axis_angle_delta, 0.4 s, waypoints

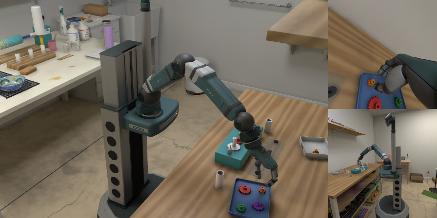R 712 -245 68, 0 0 -100, 93 -37 0, 27, tips 15 26 124, 24 68 125, 7 68 125. Base. Camera 861 -1313 925, -42 77 -48, 88 48 0

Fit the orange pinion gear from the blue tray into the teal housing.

position: -0.1 0.0 -3.5; gripper: 1.8; thumb: 0.0 0.5 0.0; index: 0.0 -0.5 0.0; middle: 0.0 -0.5 0.0
base: 0.0 0.0 0.0
